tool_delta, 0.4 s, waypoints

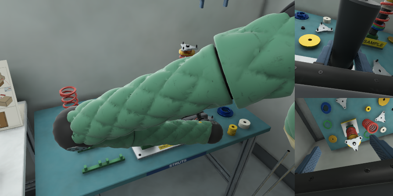R 294 179 1021, 0 100 0, -95 0 -31, 110. L 170 607 800, -39 22 89, 91 0 40, 45. Camera 744, 1 55 83, 100 -2 0

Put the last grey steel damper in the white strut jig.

R500500500 L492500501500500500490
